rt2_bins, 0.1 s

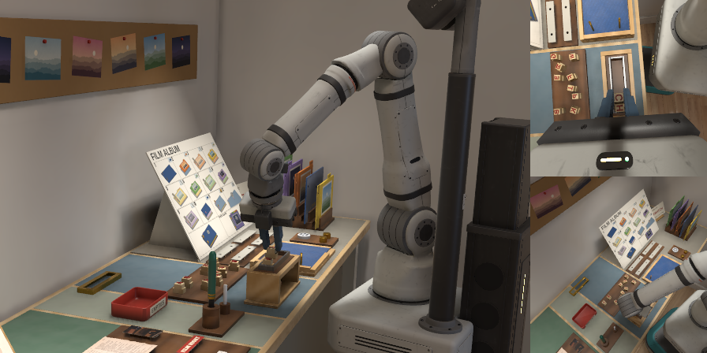R 274 254 122, 10 -43 -90, -98 -22 -1, 17. Camera -505 1648 581, 49 -85 -19, -86 -51 4

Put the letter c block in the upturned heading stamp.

0 128 129 127 128 128 128 237
